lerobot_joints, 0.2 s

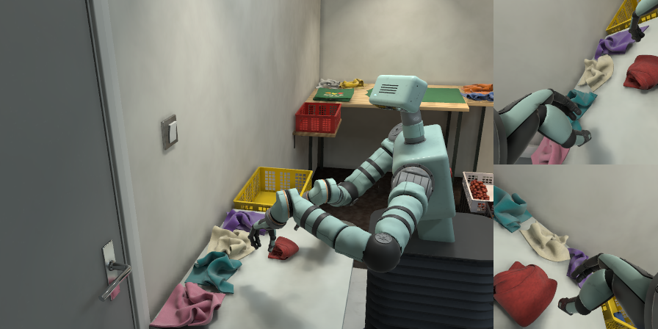R joints 63 -11 -50 90 57 -165 149, 469 115 203, 18 -7 -98, 93 -31 20, 40, tips 13 13 104, 18 65 105, 4 66 105. L joints 22 83 -2 117 98 -73 36, 494 356 250, 0 -1 -100, -94 34 0, 29, tips 13 -18 104, 18 -60 105, 3 -60 105. Torso joints 166. Base. Camera 153 1553 997, 29 -89 -36, -96 -29 -3
{"right_j1.pos": 63.1, "right_j2.pos": -10.6, "right_j3.pos": -49.9, "right_j4.pos": 90.1, "right_j5.pos": 57.1, "right_j6.pos": -164.6, "right_j7.pos": 148.5, "right_grip.pos": 50, "right_thumb_x.pos": 12.7, "right_thumb_y.pos": 12.9, "right_thumb_z.pos": 104.3, "right_index_x.pos": 17.5, "right_index_y.pos": 65.5, "right_index_z.pos": 105.0, "right_middle_x.pos": 3.5, "right_middle_y.pos": 65.7, "right_middle_z.pos": 105.2, "left_j1.pos": 22.3, "left_j2.pos": 83.5, "left_j3.pos": -2.4, "left_j4.pos": 116.6, "left_j5.pos": 98.1, "left_j6.pos": -73.0, "left_j7.pos": 35.6, "left_grip.pos": 36, "left_thumb_x.pos": 12.5, "left_thumb_y.pos": -18.4, "left_thumb_z.pos": 104.4, "left_index_x.pos": 17.9, "left_index_y.pos": -60.4, "left_index_z.pos": 105.3, "left_middle_x.pos": 3.1, "left_middle_y.pos": -60.4, "left_middle_z.pos": 105.4, "t1.pos": 166.0, "forward.pos": 0.0, "left.pos": 0.0, "turn_left.pos": 0.0}

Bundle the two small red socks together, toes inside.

{"right_j1.pos": 69.4, "right_j2.pos": -11.0, "right_j3.pos": -55.7, "right_j4.pos": 83.6, "right_j5.pos": 61.9, "right_j6.pos": -159.4, "right_j7.pos": 153.9, "right_grip.pos": 50, "right_thumb_x.pos": 12.8, "right_thumb_y.pos": 13.2, "right_thumb_z.pos": 104.3, "right_index_x.pos": 17.5, "right_index_y.pos": 65.5, "right_index_z.pos": 105.0, "right_middle_x.pos": 3.6, "right_middle_y.pos": 66.0, "right_middle_z.pos": 105.1, "left_j1.pos": 22.3, "left_j2.pos": 83.5, "left_j3.pos": -2.4, "left_j4.pos": 116.6, "left_j5.pos": 98.1, "left_j6.pos": -73.0, "left_j7.pos": 35.7, "left_grip.pos": 37, "left_thumb_x.pos": 12.6, "left_thumb_y.pos": -17.7, "left_thumb_z.pos": 104.1, "left_index_x.pos": 17.7, "left_index_y.pos": -60.5, "left_index_z.pos": 105.5, "left_middle_x.pos": 3.1, "left_middle_y.pos": -60.7, "left_middle_z.pos": 105.3, "t1.pos": 165.9, "forward.pos": 0.0, "left.pos": 0.0, "turn_left.pos": 0.0}
